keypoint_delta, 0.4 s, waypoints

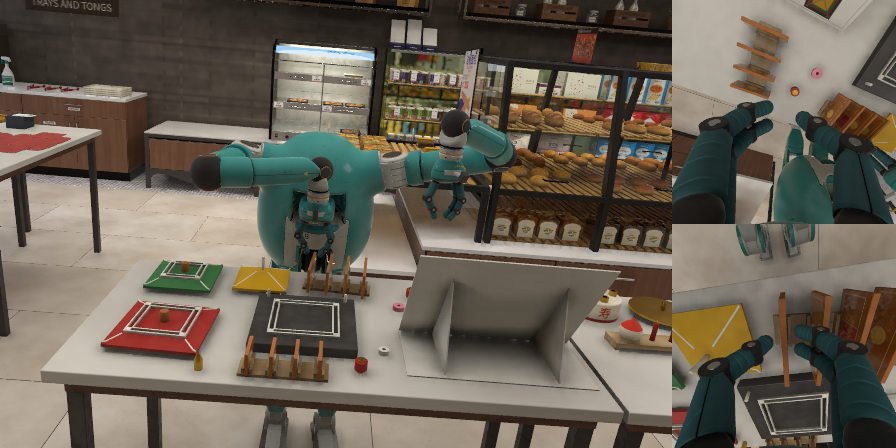R -15 578 1458, 0 100 0, 100 0 -9, 22, tips 0 -21 145, 12 19 147, -12 19 147. L 313 415 1378, 0 100 -1, -95 -1 -32, 24, tips 0 22 145, 12 -20 147, -12 -20 147. Base. Camera 678, 3 32 95, 100 -8 0

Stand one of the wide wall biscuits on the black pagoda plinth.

R500502500496500500504500499t500500500i500500500m500500500 L500500500496500499504500501t500500500i500500500m500500500
